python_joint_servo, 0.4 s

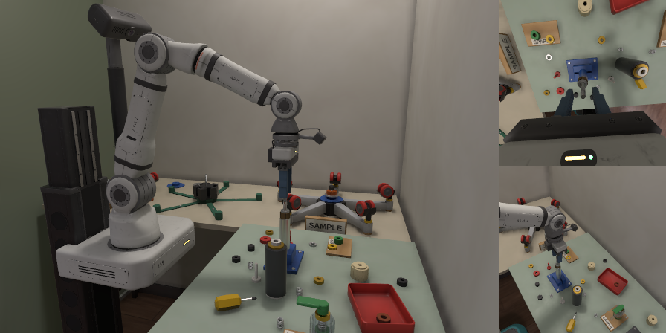R joints -4 12 105 0 63 4, 523 29 205, 0 0 -100, 0 -100 0, 36. Torso joints 409. Camera 704 -822 465, -30 93 -22, 95 31 -1
arm.servo_j([-0.063, 0.203, 1.840, -0.003, 1.102, 0.063])
arm.gripper.move(0.036)
torso.move(0.409)

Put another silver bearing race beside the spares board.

arm.servo_j([-0.060, 0.248, 1.911, -0.001, 0.987, 0.059])
